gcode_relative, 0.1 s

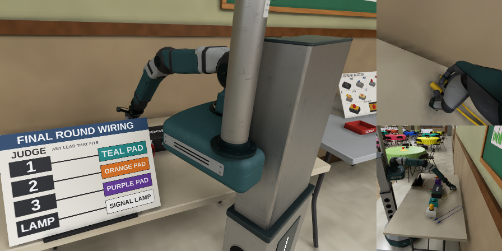R 797 -72 4, 18 28 -94, 85 -52 1, 10, tips 18 29 107, 18 63 106, 7 44 74. Base. Camera -287 526 583, 64 -65 -41, -70 -71 4

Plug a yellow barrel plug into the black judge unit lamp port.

G91 G1 X-0.2 Y-0.7 Z0.0 A-0.1 B0.0 C0.1 S11.2
